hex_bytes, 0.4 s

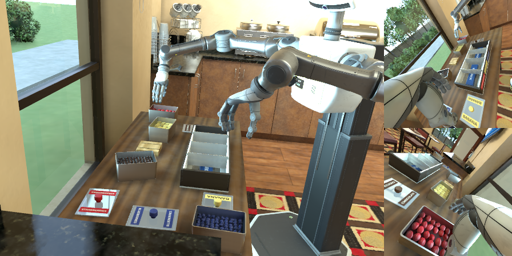R -129 532 1770, -1 100 -4, -18 -4 -98, 104, tips 8 -18 128, 25 120 131, 7 121 131, -11 121 127. L 169 357 919, 0 100 0, 70 0 -71, 57, tips 13 -14 134, 25 -87 136, 7 -87 135, -11 -88 131. Base. Camera 660, 3 37 93, 100 -7 0

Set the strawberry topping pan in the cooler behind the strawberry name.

8E982A9938068067E500080080080080080080080080080080080080080080080080080080073E800800800800800800800800800800800800800800800
